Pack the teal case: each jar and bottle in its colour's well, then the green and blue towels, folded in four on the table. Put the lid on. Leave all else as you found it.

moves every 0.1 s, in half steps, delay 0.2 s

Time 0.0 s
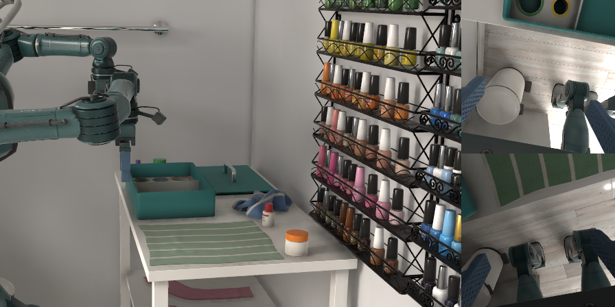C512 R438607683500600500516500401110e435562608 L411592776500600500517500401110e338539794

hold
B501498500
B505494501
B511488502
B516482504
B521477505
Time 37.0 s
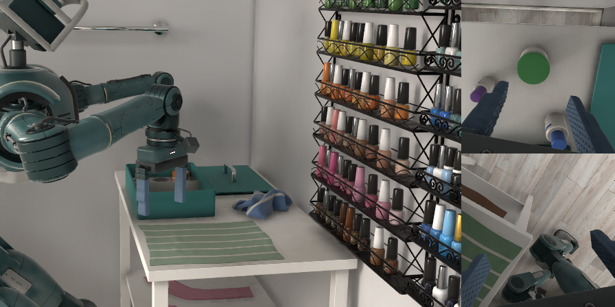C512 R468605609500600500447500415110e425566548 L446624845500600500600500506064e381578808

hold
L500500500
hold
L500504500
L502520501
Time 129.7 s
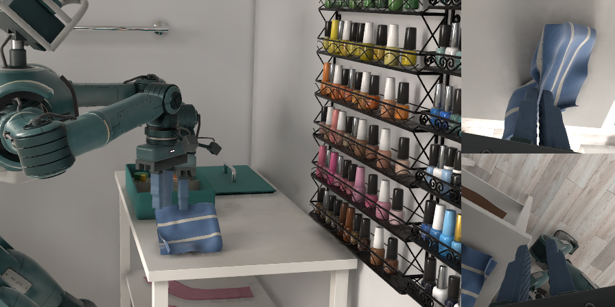C512 R467605608500600500447500415018e424564548 L474626671504599484521483404005e446567751

L488544549494500498500
L490536543
L492528537
L495516519499500502500
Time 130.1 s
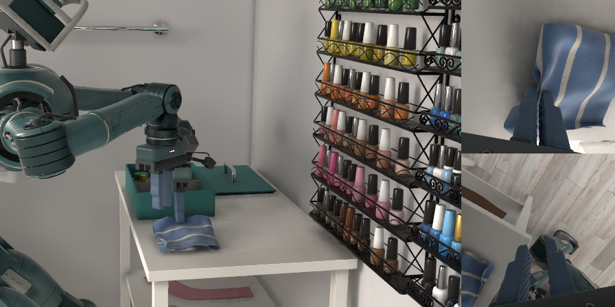C512 R467605608500600500447500415018e424564548 L472636682505597477521477405005e440574766

hold
hold
hold
L502500501500500500517
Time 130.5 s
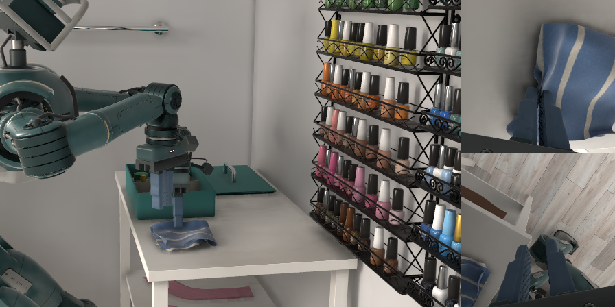C512 R467605608500600500447500415018e424564548 L471641688505597476521475405005e438576770

hold
L500500500
hold
hold
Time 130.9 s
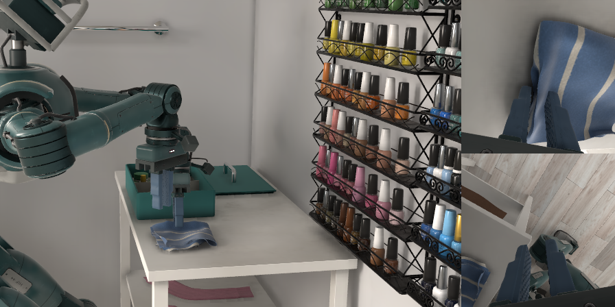C512 R468605608500600500447500415018e424564548 L471641689505597476521476405021e438576770

hold
L497502510503500500500
L493504532504500501500e490490520
L492486537513500503540
L496452522526500505540
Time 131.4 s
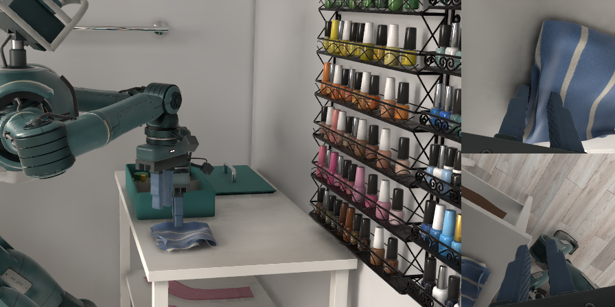C512 R468605608500600500447500415018e424564548 L470642690505597477521477405022e438576770

R500500500 L500444497529500508540
L506462472524500506540
L507482468515500504540
L505494481506500502540
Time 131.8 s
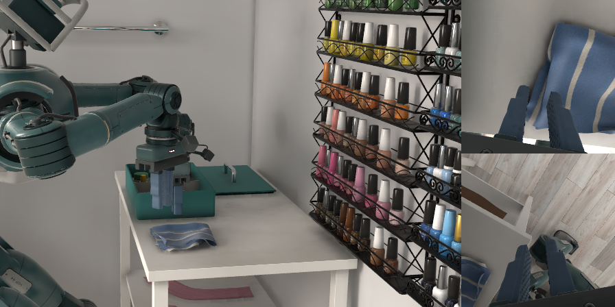C512 R467605608500600500447500415018e424564548 L470633693501600494522494403022e440568767

L501498496500500500534
L500500500
hold
hold
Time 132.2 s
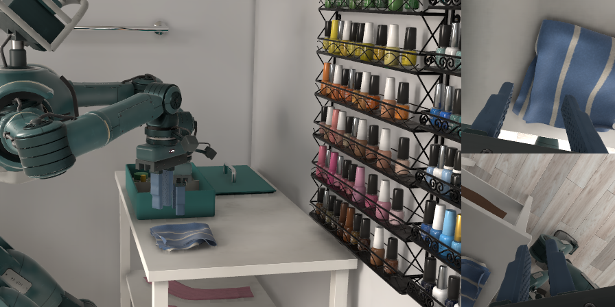C512 R467605608500600500447500415018e424564548 L470632689500600498522498402058e443566760

hold
L501522498
L500542497
L500548497
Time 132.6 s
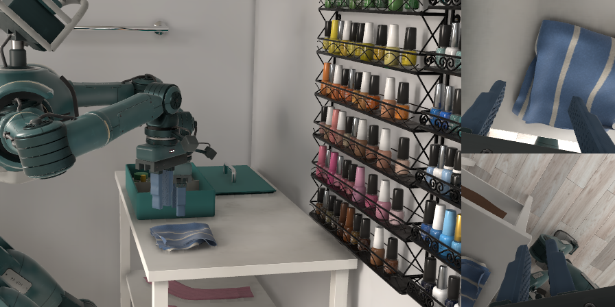C512 R467605608500600500447500415018e424564548 L471632689500600498522498402070e443566760

L501542498e502514494
L500536497
L501526498
L500514500
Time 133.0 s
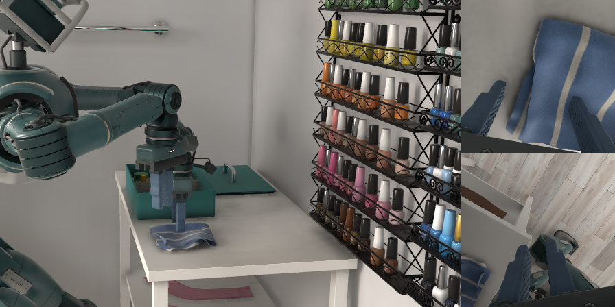C512 R467605608500600500447500415018e424565548 L471641689500600498522498402070e444571759

hold
hold
hold
hold
L500502500
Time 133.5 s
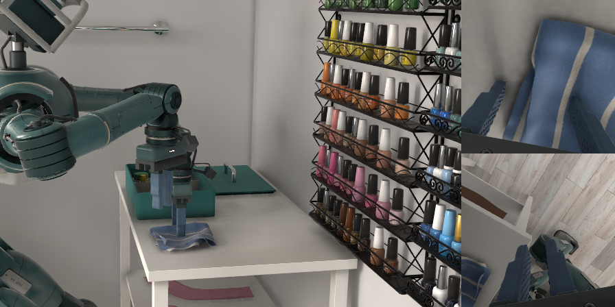C512 R467605608500600500447500415018e424565548 L471645689500600498522498402070e444573758

hold
L501504498502500501486
L501506493
L501508488500500500476
L503508487
L503508490503500500490
L503508487503500500490
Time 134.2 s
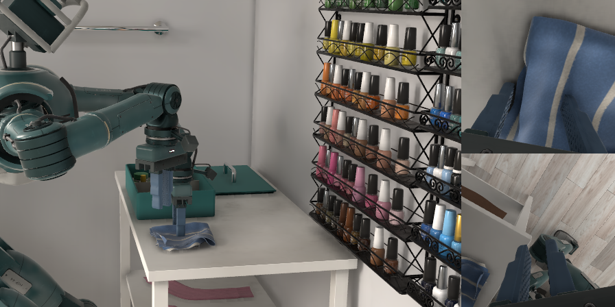C512 R467605608500600500447500415018e424565548 L471645687501600497522497402048e444573757

L503510487502500501490
L503510487502500501490
L502510484502500501490
L502510484502500501490
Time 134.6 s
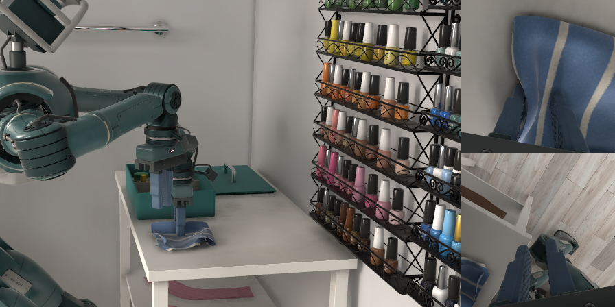C512 R467604608500600500447500415018e424565548 L472645684501600498522498402028e445573754

L503510487502500501491
L501508493500500500494
L498508496500500500495
L500508497
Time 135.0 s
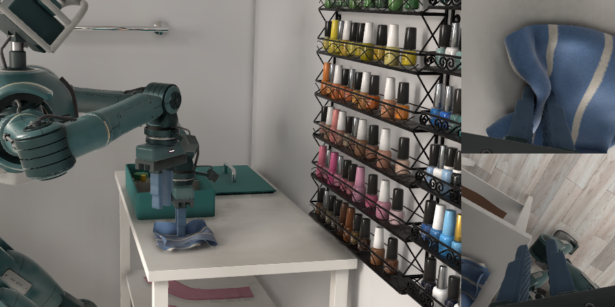C512 R467604608500600500447500415018e424565548 L473644681501600499522499402010e446574751

hold
hold
L499478502
L498446503499500502490
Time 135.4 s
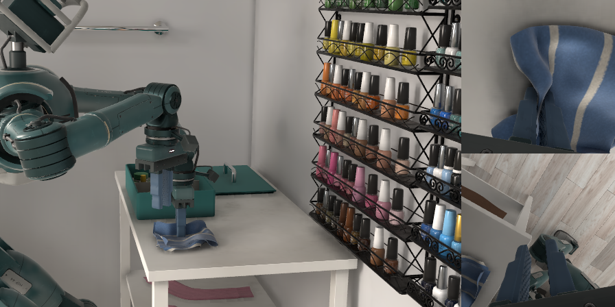C512 R467604608500600500447500415018e424565548 L473644681501600499522499402006e446574750

L499418504e499454514
L498402509e497444510
L497396518e491442521
L495400526e488450526
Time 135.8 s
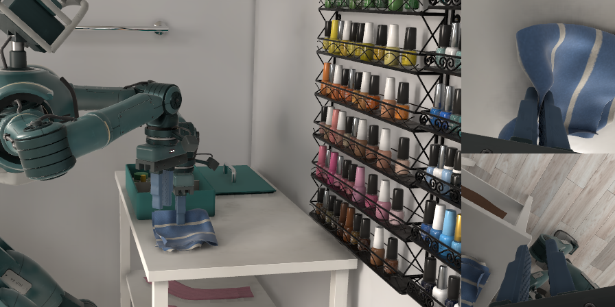C512 R468605608500600500447500415018e424564548 L472637681500600498522498402004e446568752

L495400536e483450532
L493408545502500501500e479456537
L491414554e474460543
L489420563e470460545
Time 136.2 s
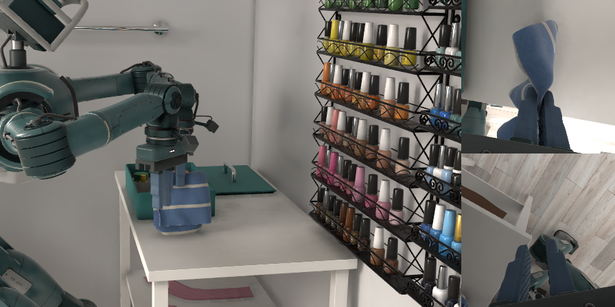C512 R467605608500600500447500415018e424564548 L471612687500600498522498402004e443556758

L487432576
L485448585502500501500
L485468595
L484488599
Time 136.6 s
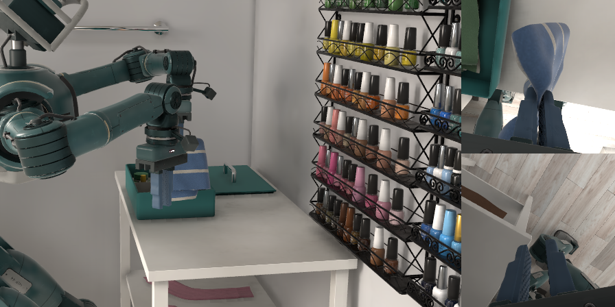C512 R467604608500600500447500415018e424564548 L469594701500600499522499402004e436548769

L483514593
L486536580
L491564551e465530541
L496582525498500499500
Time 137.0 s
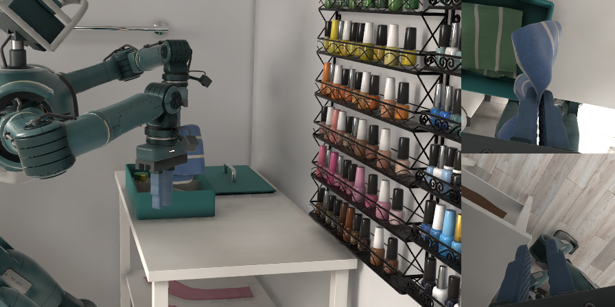C512 R467604608500600500447500415018e424564548 L466591722500600499522499402004e425550785

L497586520494500498500
L494584528488500496500
L491576538485500496500
L490566545482500497500
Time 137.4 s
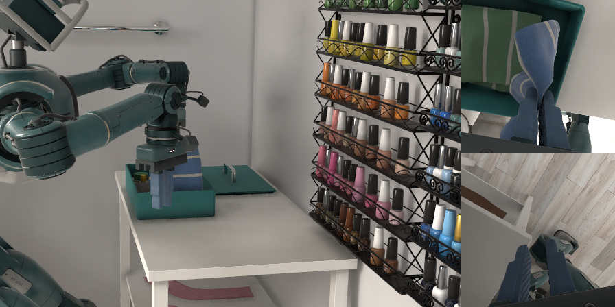C512 R468605608500600500447500415018e424564548 L464607730500600497522497402004e419558792

L489564550482500497500
L488562551484500495500
L489556550485500496500
L489550547487500497500
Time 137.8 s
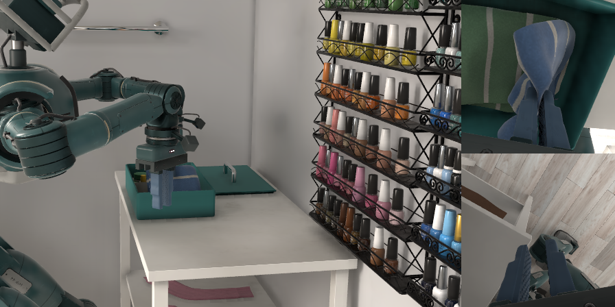C512 R467605608500600500447500415018e424564548 L462623740503599485521485404004e406568801

L491542541490500497500
L491532534
L495518519
hold
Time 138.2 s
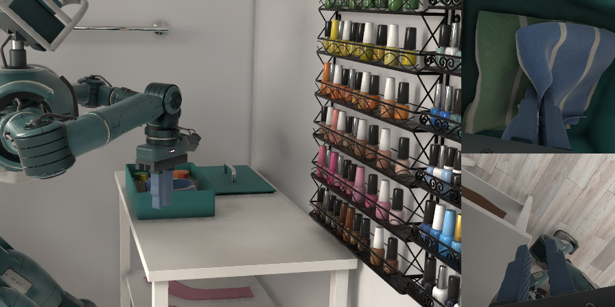C512 R467605608500600500447500415018e424564548 L460634751505597475521475405004e394573806

hold
hold
hold
L500498500498500499522
Le500494500
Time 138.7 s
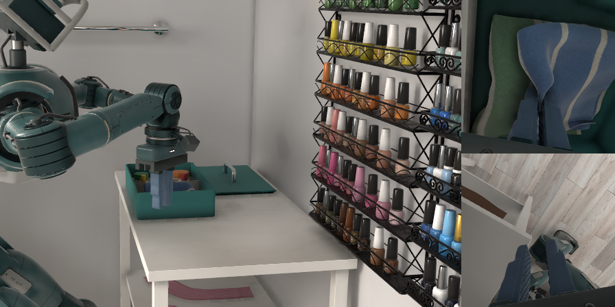C512 R467605608500600500447500415018e424564548 L459637753505597475521474406004e393574806

L500500500
hold
hold
hold
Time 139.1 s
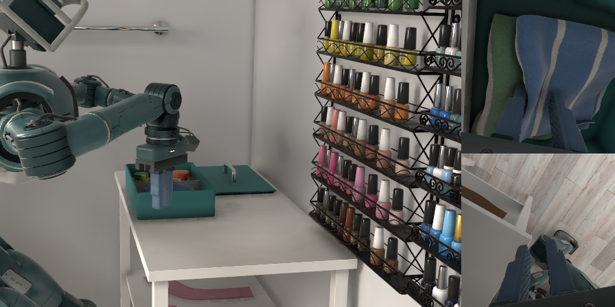C512 R467605608500600500447500415018e424564548 L459636753506596474520474406026e392573806

L497502510502500501500
L493506532506500502500
L492492539512500504500
L492458529521500506500
L500430520529502505516
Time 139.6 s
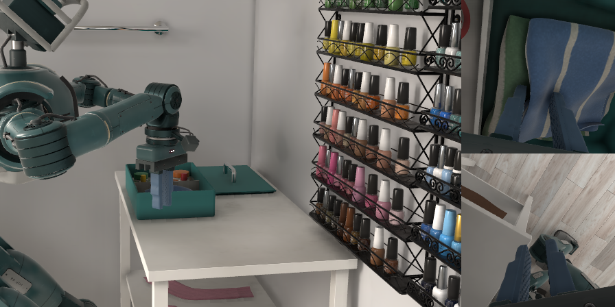C512 R468605608500600500447500415018e424564548 L459637756505597476521476405026e391573807

L508416516531506506500
L522430530528518506500
L537466557519534505500e529474489
L545492570513546503500e518488493
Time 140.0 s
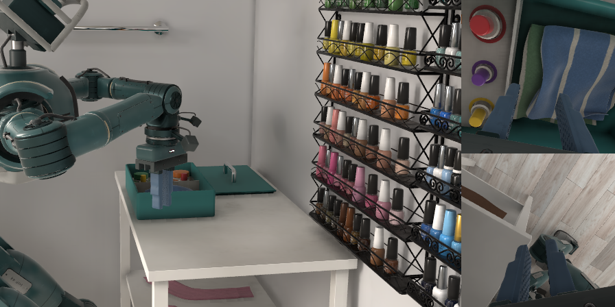C512 R467605608500600500447500415018e424564548 L459622762501600497518497402043e395568806

L543500569512550501500e515494494
L541502562512550501500e515496494
L540500559512550501500
L539500561513550500500
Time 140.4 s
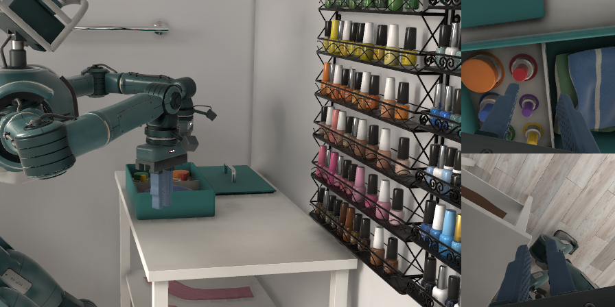C512 R467605608500600500447500415018e424564548 L468619777499600508484508402042e400565804

L541500562514550498500
L542500560512550497500
L542500560511550496500
L542500560511552496500
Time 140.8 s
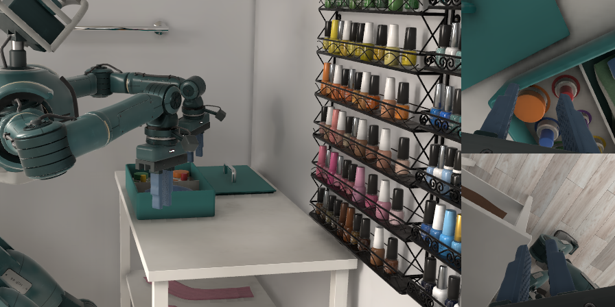C512 R467605608500600500447500415018e424564548 L477619790504599517449516416042e403564803

L542500557512550494500
L543500559511550493500
L543498559509550492500
L545504563509548492500
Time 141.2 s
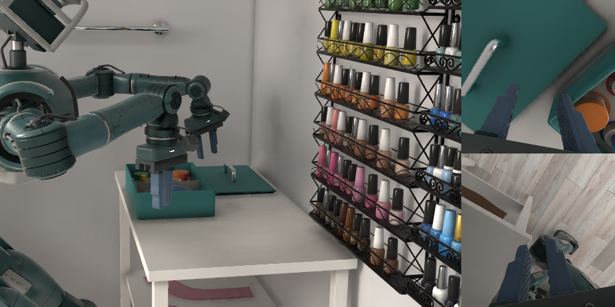C512 R467605608500600500447500415018e424564548 L487619803514597521422524443042e404565802

L550514569511544493500e519502489
L548524565508532493500
L538526552504516495500
L524522534501506498500
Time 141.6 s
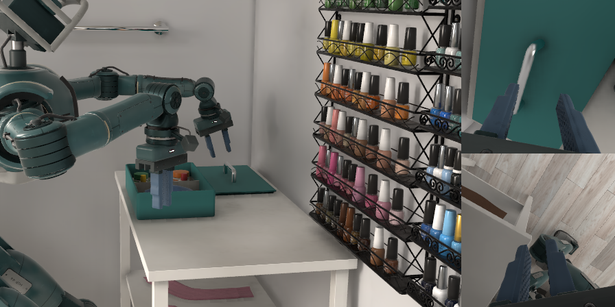C512 R467604608500600500447500415018e424564548 L497621817526594520408530474042e407566801

L512510514
hold
hold
hold
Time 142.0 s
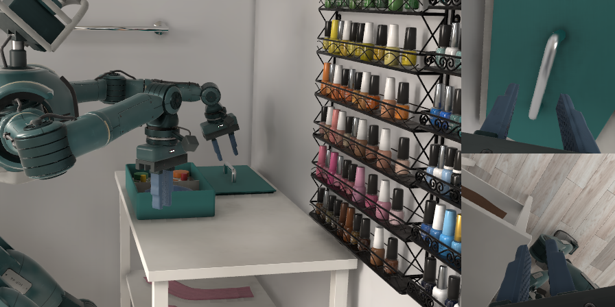C512 R467605608500600500447500415018e424564548 L501625823527594520407531479042e412568798

L503518502
L507534508
L510546510500498500500
L510548510
L511544509
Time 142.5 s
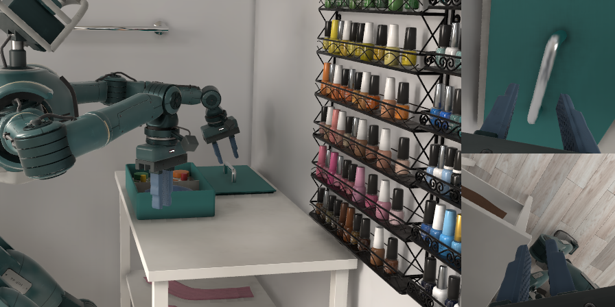C512 R467605608500600500447500415018e424564548 L502629824528594520408532479042e414570797

L509534507
L506518502
hold
hold
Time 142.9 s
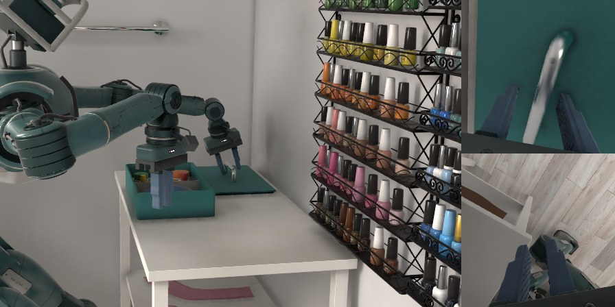C512 R467605608500600500447500415018e424564548 L504638826527594520408531478042e418575793

L499500502500500500460
L499500502500500500460
L500500500500500500463
hold
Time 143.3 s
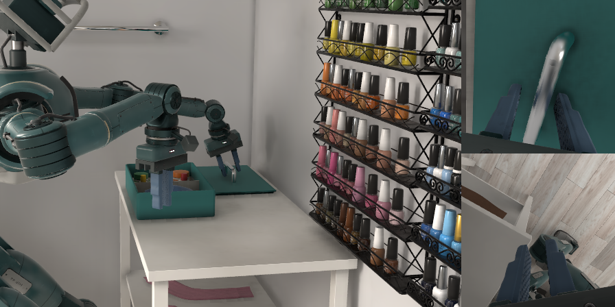C512 R467605608500600500447500415018e424564548 L504639826527594520408532478033e418575793

hold
hold
hold
hold
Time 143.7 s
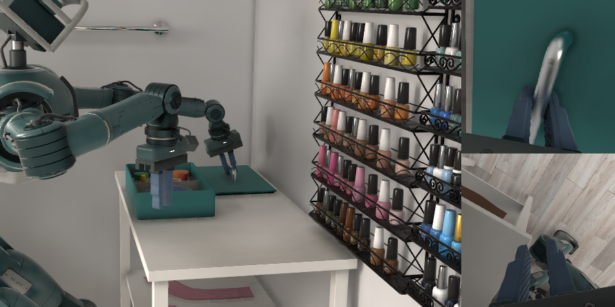C512 R467605608500600500447500415018e424564548 L504639826527594520408532478014e418575793

L500470500
L500440500
L500410500
L496400495
L486412479e474458518
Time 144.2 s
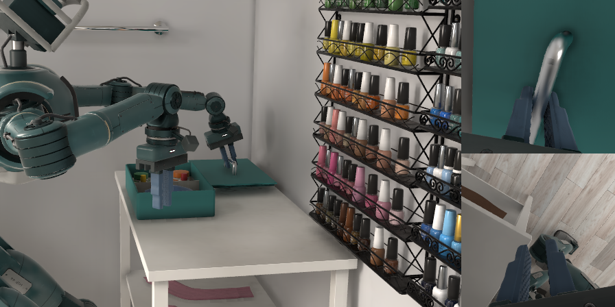C512 R468605608500600500447500415018e424564548 L504631826527594520408531478014e417573794

L472434458e454464527
L457466439e441480533
L444488422e439494533
L441498413e441494527
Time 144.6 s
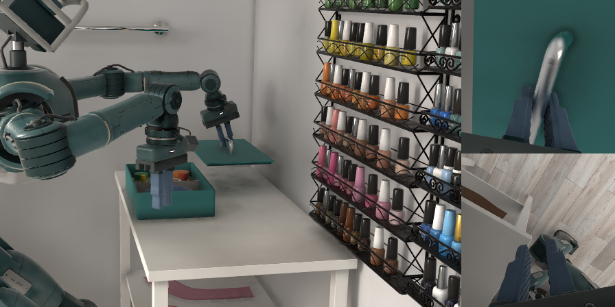C512 R468605608500600500447500415018e424565548 L500614820528594521408532478014e412564798

L441502413
L441502413499502502500
L441500413
L441498413
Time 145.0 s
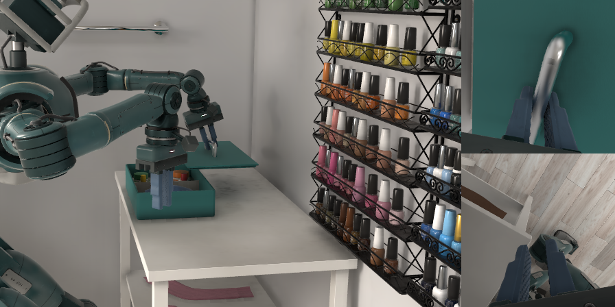C512 R468605608500600500447500415018e424565548 L487614802528594521408532478014e399563804

L441500413
L441500413
L441500413
L442500415
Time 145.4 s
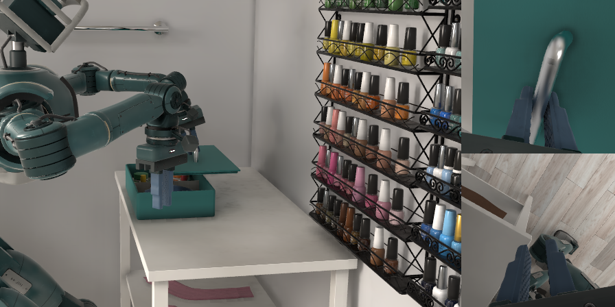C512 R468605608500600500447500415018e424565548 L474614783528594520408532478014e392564806

L444504419e507494498
L457512439499502502500e511498496
L472522461e511504496
L489518481e507506498
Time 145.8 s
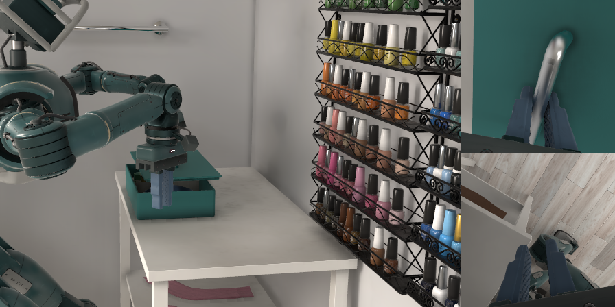C512 R468604608500600500447500415018e424564548 L462614765528594520408532478014e392563807

L498504493e504502498
Le500500500
hold
hold
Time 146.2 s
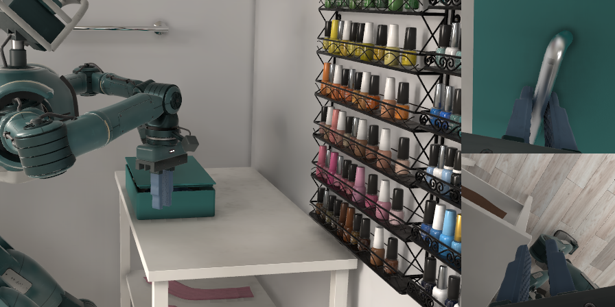C512 R467605608500600500447500415018e424564548 L460617762528594520408531479014e393564806

L500498500498500496500
L503500500498500493500
L501504498
L500508500
L496506502
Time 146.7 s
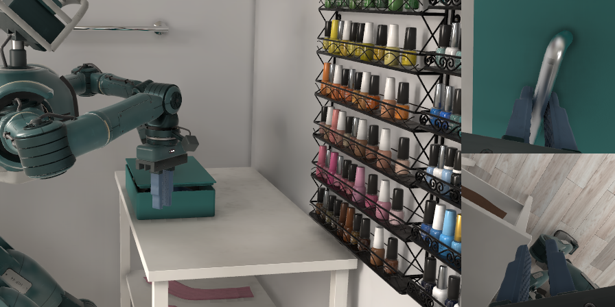C512 R467605608500600500447500415018e424564548 L460618762530594519408534478014e392564807

L492502504
L495504504
L499510502500500503500
L500512500502500504500
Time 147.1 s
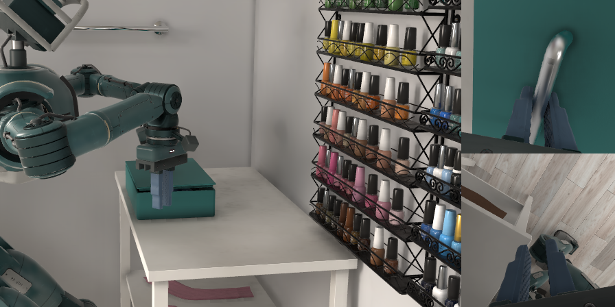C512 R468605608500600500447500415018e424564548 L459619762530593519408534479014e391565807

L501512498502500504500
hold
hold
hold
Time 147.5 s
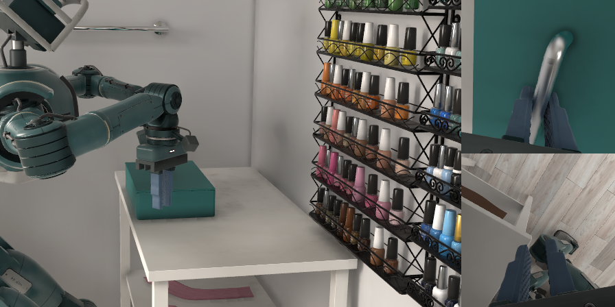C512 R468605608500600500447500415018e424564548 L459621762529594519408532479014e392566807

L500496500500500500530
L498482499500500500540
L497452498499500502540
L492428497496500502540
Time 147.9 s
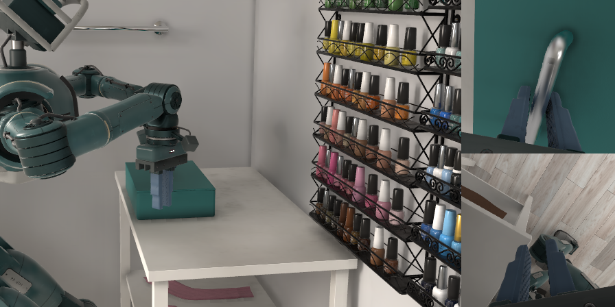C512 R467605608500600500447500415018e424564548 L459621762528594520408532479023e392566807

L485414496489502507533e487466500
L481410495483504509500
L482418497481504511500
L484440498485502509500
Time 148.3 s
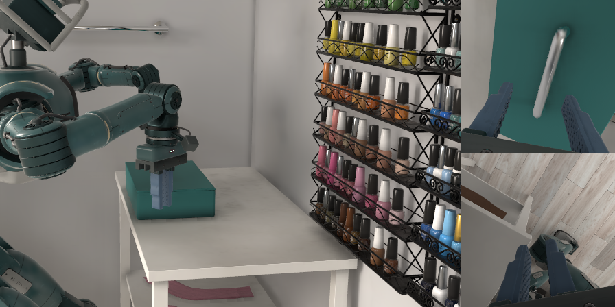C512 R467605608500600500447500415018e424564548 L457604762525596514406528478059e391561807

L491466498491500505500
hold
hold
hold
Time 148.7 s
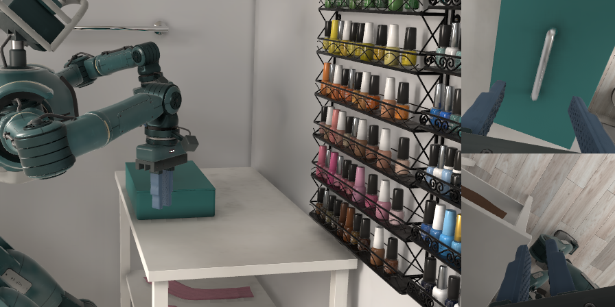C512 R467605608500600500447500415018e424564548 L454593761520598505405521477070e388557807

hold
hold
L500502500
hold
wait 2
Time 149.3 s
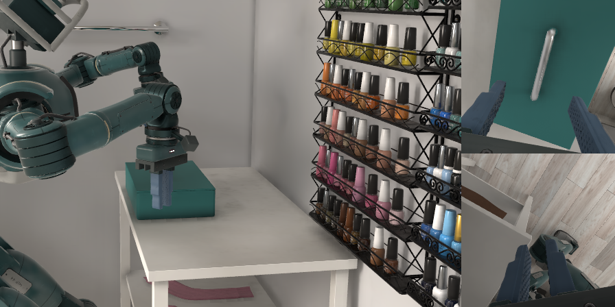C512 R467605608500600500447500415018e424564548 L454594761520598505405521477070e388557807

hold
hold
hold
hold
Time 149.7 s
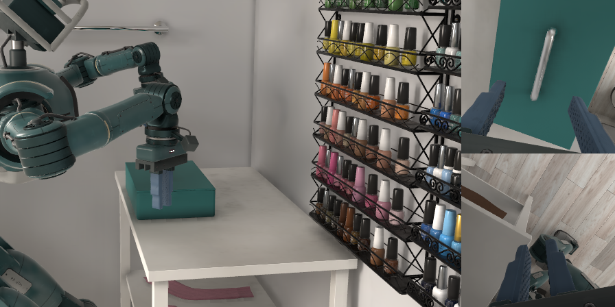C512 R467605608500600500447500415018e424564548 L454594761520598505405521477070e388557807

hold
hold
hold
hold
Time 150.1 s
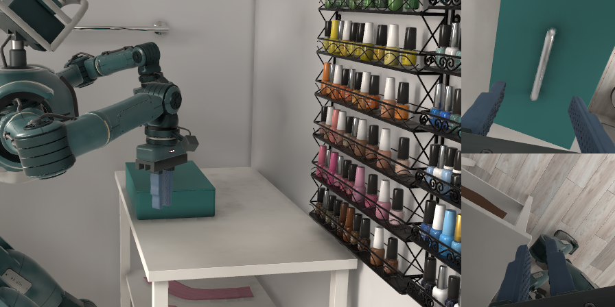C512 R467605608500600500447500415018e424564548 L454594761520598505405521477070e388557807

done
